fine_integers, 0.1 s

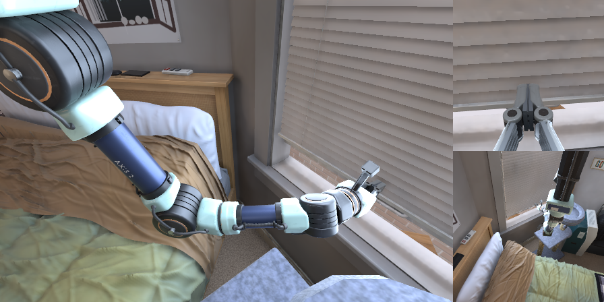R 556 254 951, 65 72 -22, 75 -67 1, 0. Base. Camera 337 -211 1385, -30 73 -62, 94 33 -8
55634,25393,95062,-19405,-8784,-15522,0,0,0,0

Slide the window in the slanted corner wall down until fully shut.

55638,25395,92920,-19406,-8791,-15523,0,2,1,0
